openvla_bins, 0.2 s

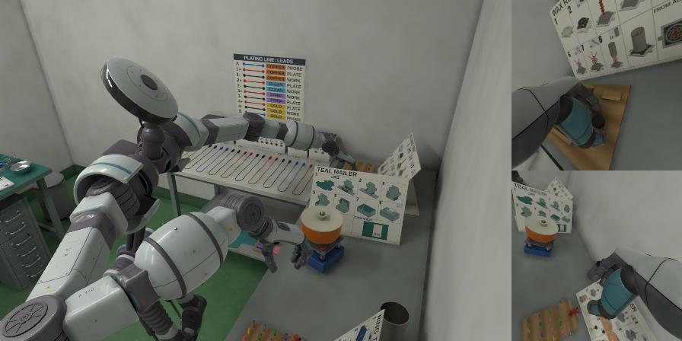R 80 254 991, 4 86 50, 95 -18 24, 44, tips 21 26 153, 34 90 155, 9 91 155. L 507 33 2060, 3 86 50, -95 18 -24, 46, tips 22 -24 153, 34 -91 154, 9 -91 155. Base. Camera 1127, -3 -86 -51

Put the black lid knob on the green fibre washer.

128 128 128 128 128 128 96 128 128 128 128 128 128 128 128 128 128 130 129 128 128 128 100 128 128 128 128 128 128 128 128 128 128 128 128
